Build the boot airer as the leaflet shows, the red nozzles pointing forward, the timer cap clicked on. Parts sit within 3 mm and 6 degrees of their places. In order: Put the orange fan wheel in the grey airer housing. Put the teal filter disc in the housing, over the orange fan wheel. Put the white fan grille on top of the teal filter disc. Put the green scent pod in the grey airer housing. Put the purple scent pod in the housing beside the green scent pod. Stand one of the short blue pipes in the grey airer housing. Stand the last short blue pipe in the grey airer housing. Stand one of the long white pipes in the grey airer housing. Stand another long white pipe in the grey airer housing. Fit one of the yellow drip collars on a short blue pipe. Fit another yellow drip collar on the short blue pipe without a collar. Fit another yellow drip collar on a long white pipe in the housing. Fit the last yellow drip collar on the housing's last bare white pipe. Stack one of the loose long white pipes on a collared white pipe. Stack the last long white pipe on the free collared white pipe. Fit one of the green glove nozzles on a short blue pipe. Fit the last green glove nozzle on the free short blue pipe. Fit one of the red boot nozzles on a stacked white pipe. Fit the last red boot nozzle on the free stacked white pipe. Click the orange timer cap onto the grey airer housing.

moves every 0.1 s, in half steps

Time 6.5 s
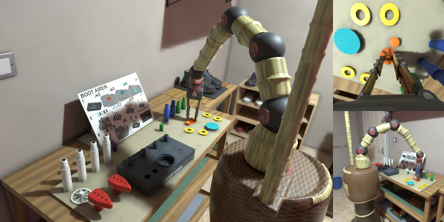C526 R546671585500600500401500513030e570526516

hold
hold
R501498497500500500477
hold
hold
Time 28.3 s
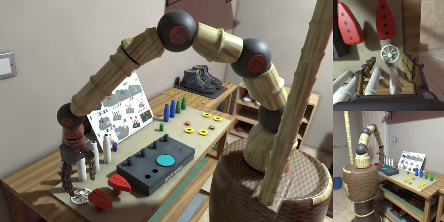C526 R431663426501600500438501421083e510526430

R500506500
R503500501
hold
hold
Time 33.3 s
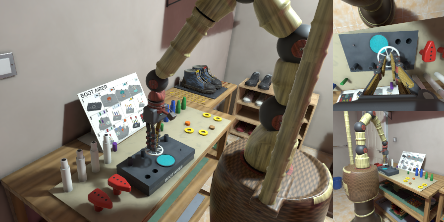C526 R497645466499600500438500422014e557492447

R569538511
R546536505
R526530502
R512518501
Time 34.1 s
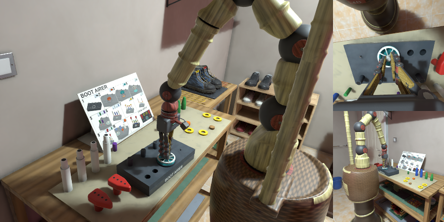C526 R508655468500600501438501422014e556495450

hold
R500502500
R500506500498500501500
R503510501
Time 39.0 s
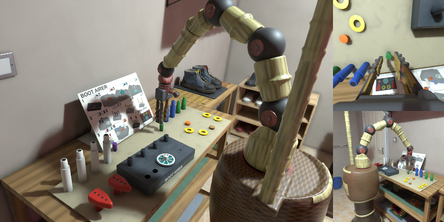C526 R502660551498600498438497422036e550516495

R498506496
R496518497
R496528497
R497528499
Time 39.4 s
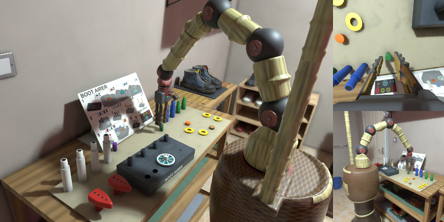C526 R501664551498600498438497422036e548518497

R501520497
R501508497
R501500497
hold
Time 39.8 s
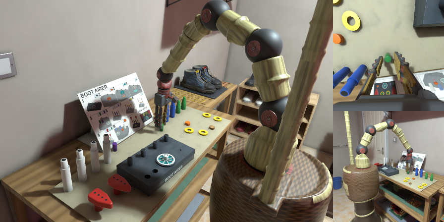C526 R501667551498600498438497422036e547520498

hold
R502498499500500500473
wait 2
R502496499
hold
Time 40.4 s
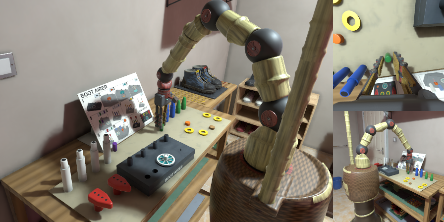C526 R501667551498600498438497422030e547520498

hold
hold
hold
R502494499
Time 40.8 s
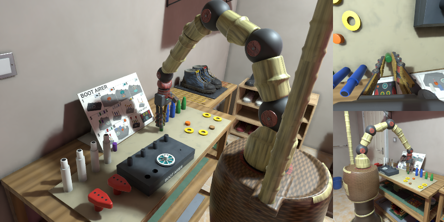C526 R501667551498600498438497422020e547520498

R501484497
R500468491
R499450476
R497438456
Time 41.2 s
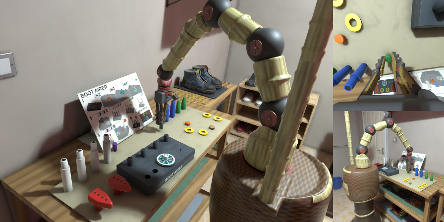C526 R501662549498600498438497422020e549516495

R493434431
R492436412
R490442399
R490450395
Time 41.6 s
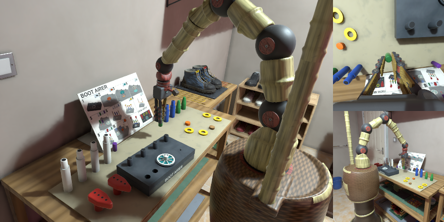C526 R499649533498600499438497422020e552505481

R491458392
R492464389
R491470387
R490474386
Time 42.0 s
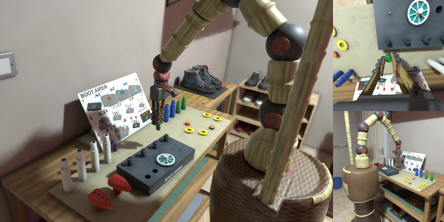C526 R497642510498600499438498422020e556497467

R490478386
R490482386
R490488386
R491492383
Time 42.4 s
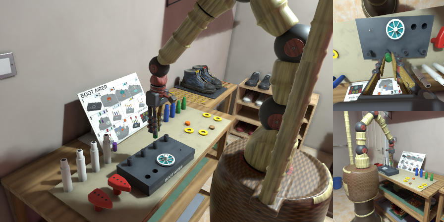C526 R494638486498600499438498422020e559492454

R492498385497500499500
R492504385
R492512385
R489518388
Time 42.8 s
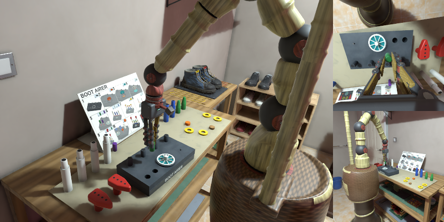C526 R492639462498600499438498421020e559491445

R491528401
R495536417
R497540443
R499540464
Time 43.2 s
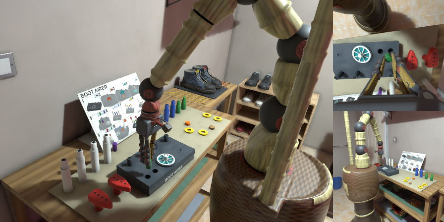C526 R490645445499600498438498421020e553494439

R501528484
R502514495
R503504501
hold
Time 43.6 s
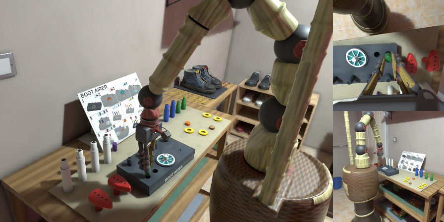C526 R490651442498600497438497422020e550496439

hold
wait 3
R505496502
hold
hold
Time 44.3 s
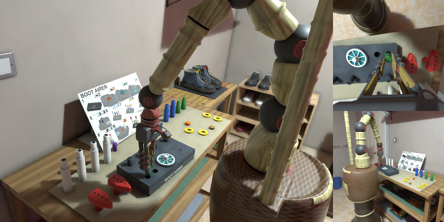C526 R490651442498600497438497422020e550496439

R503498501
hold
hold
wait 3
R502500499498500501500
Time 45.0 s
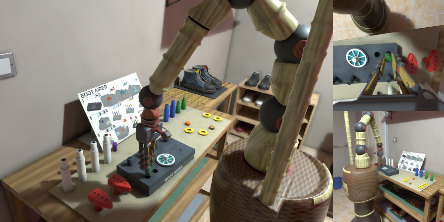C526 R490651442498600497438497422020e550496439

R502504499496500502500
R502508499495500503500
R503508501
R503508501
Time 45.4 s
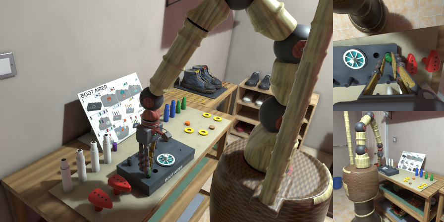C526 R490653442497600495438494422020e549497440

R503508501
R502508499
R503508501
R503508501
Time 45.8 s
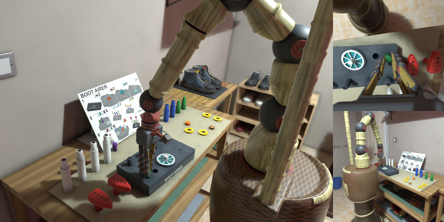C526 R490655442497600495438494422020e547498440

R503508501
R503508501
R503510501
R503508501
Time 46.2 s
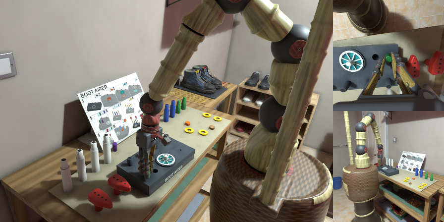C526 R490658442497600495438494422020e545500440

R502506499
R502504499
hold
hold
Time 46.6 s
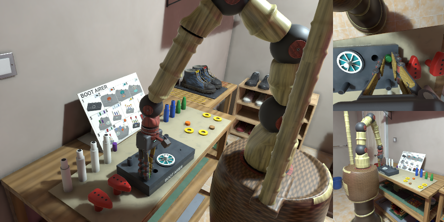C526 R490660442497600495438494422020e544501440

hold
R503496501498500501515
hold
hold
hold
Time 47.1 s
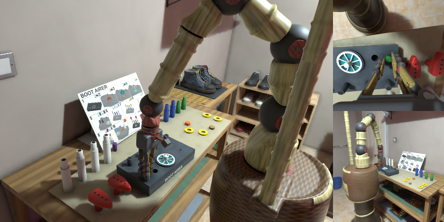C526 R490660442497600494438493422021e544501440

hold
hold
R504492500
R504480500
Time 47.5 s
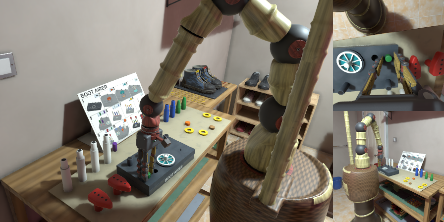C526 R490659442497600494438493422035e545500440

R502466508
R496450522
R487444545502500499500
R474446568
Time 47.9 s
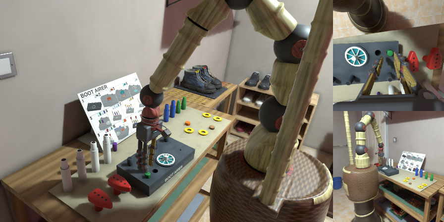C526 R489651447497600494438494422035e550496442

R459458585
R446476591502500499500
R437490591
R435502588504500500500
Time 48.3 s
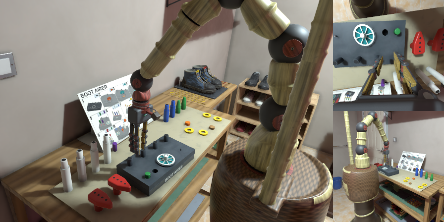C526 R479645463497600495438494422035e546498449

R433510587
R434518584
R430520582503500501500
R429524580504498500500
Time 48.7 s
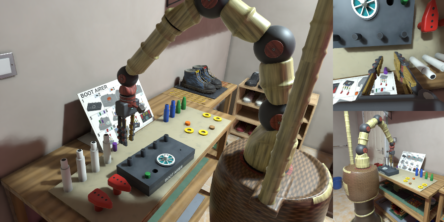C526 R463649483498600496438496422035e535506459

R431526575
R438528566503500501500
R452528555
R469530536
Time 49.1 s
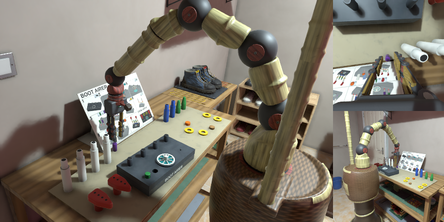C526 R449655497499600497438497421035e524518467

R483528520
R495518507
R501508502
R502500499
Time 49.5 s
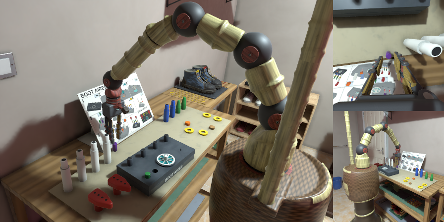C526 R447660500499600498438497421035e521522469

hold
hold
R502508499
R502518499
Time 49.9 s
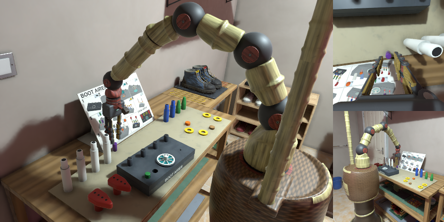C526 R447660500498600498438497421035e521522469

R502528499
R500528500
R502520499
R504510500
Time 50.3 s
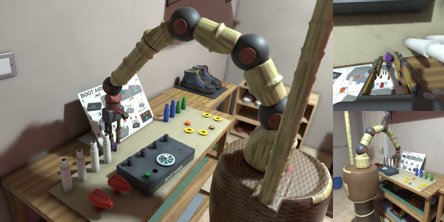C526 R446666500499600498438497421035e518526470

hold
R504498500
hold
hold
R503496501500500500473
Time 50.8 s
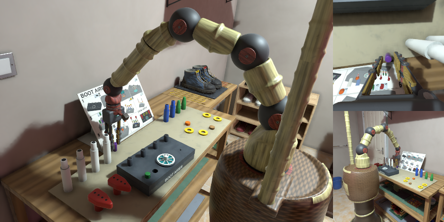C526 R446667500498600498438497421035e518526470

hold
hold
R503498501
hold
hold
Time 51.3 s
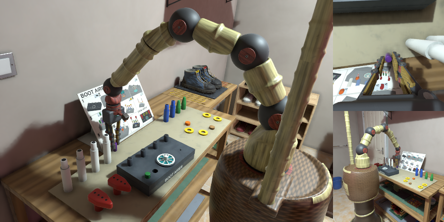C526 R446667500499600498438497421025e518527470

hold
hold
hold
hold
R504494500
